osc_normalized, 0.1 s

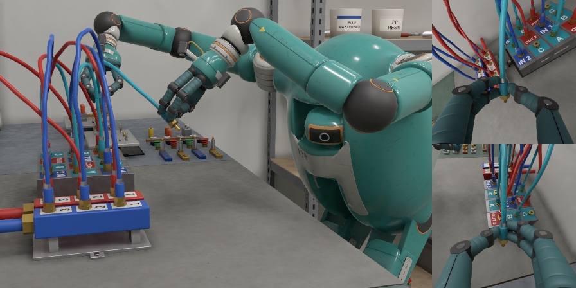R 572 -322 216, 41 58 -70, 86 -50 9, 8, tips 0 -14 144, 12 11 146, -12 11 146. L 598 34 215, 66 -23 -72, -68 -60 -43, 9, tips 0 13 143, 12 -13 146, -12 -12 145. Base. Camera 1228 1014 395, -59 -78 -20, -80 60 0

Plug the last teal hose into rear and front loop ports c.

[0.057, -0.042, -0.001, 0.061, -0.033, -0.007, 1.00, 0.000, 0.000, 0.000, 0.000, 0.000, 0.000, 0.000, 0.000, 0.000, -0.017, -0.072, 0.000, -0.104, -0.034, 0.016, 1.00, 0.000, 0.000, 0.000, 0.000, 0.000, 0.000, 0.000, 0.000, 0.000, 0.000, 0.000, 0.000]
